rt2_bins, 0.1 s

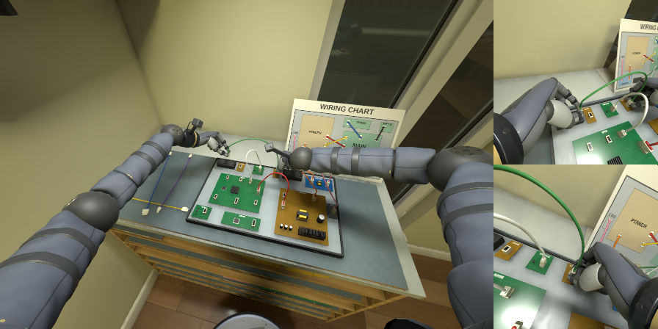R 628 -193 66, 12 26 -96, 92 -39 1, 0, tips 16 38 124, 16 59 125, 6 45 63, -10 43 56, -22 41 51. L 700 10 124, -23 -64 -73, -94 34 0, 2, tips 16 -34 124, 16 -58 126, 7 -44 66, -10 -42 59, -22 -41 53. Base. Camera 127 -8 626, 70 -8 -71, -11 -99 0

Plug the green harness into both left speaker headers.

0 128 127 128 126 124 128 255 128 128 128 128 128 128 128 128 128 128 128 128 128 128 128 128 128 128 128 128 128 255 128 128 128 128 128 128 128 128 128 128 128 128 128 128 128 128 128 128
